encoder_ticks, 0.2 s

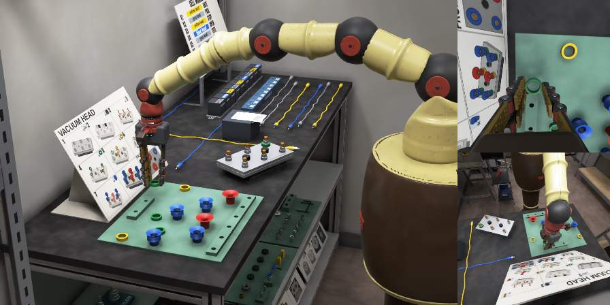R joints 24 71 14 37 0 57 79, 777 -337 68, 1 0 -100, -97 23 -1, 30. Torso joints 414. Camera 510 1630 1006, 2 -92 -40, -100 -2 -1
2326,2850,2210,2475,2052,2696,2941,30,414

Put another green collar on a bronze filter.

2356,2757,2252,2555,2052,2671,2906,0,414
